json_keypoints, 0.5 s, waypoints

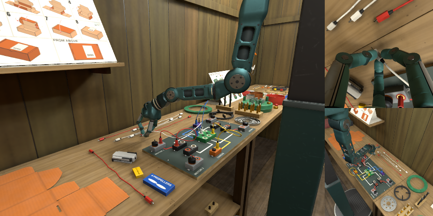R 469 180 46, 29 16 -94, -83 -46 -33, 9, tips 0 -12 150, 11 7 151, -11 7 151. Base. Camera -172 689 396, 69 -68 -27, -71 -71 -3
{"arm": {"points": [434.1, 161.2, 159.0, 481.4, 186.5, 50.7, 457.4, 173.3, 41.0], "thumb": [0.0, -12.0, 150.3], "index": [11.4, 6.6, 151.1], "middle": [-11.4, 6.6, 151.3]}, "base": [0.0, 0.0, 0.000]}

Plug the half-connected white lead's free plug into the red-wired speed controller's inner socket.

{"arm": {"points": [434.3, 161.0, 173.7, 477.8, 184.3, 63.9, 461.3, 175.2, 57.2], "thumb": [0.0, -1.4, 145.0], "index": [-7.8, -3.5, 139.1], "middle": [8.9, -4.6, 138.2]}, "base": [-0.2, 0.0, 0.000]}
